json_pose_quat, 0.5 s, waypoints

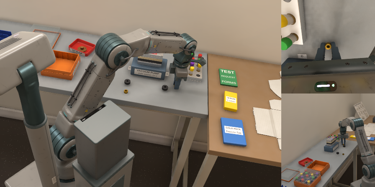R -39 -543 14, 0 1 -100, -71 71 1, 17. Base. Camera -530 353 931, 43 -56 -70, -73 -67 9
{"arm": {"position": [-0.039, -0.543, 0.014], "rotation": [0.001, 0.382, -0.924, -0.003], "gripper": 0.017}, "base": [0.000, 0.000, 0.000]}

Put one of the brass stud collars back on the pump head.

{"arm": {"position": [-0.039, -0.543, 0.030], "gripper": 0.011}, "base": [0.000, 0.000, -0.001]}
